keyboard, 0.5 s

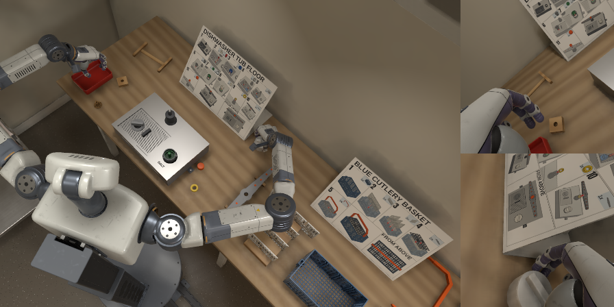R 248 1447 719, 0 100 0, -26 0 96, 58, tips 15 11 124, 24 84 125, 6 84 125, -10 40 66, -21 39 60. L -437 1260 919, 0 100 0, -74 0 -67, 46, tips 15 -16 124, 24 -78 125, 6 -77 125, -10 -40 66, -21 -39 59. Base. Camera 1478, 7 91 41, 100 -8 0

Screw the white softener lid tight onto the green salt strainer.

R> x21 thumb 2 22 -3 index -1 -10 -1 middle 0 -10 -3 ring 0 0 -3 little 1 0 -3 L> x1
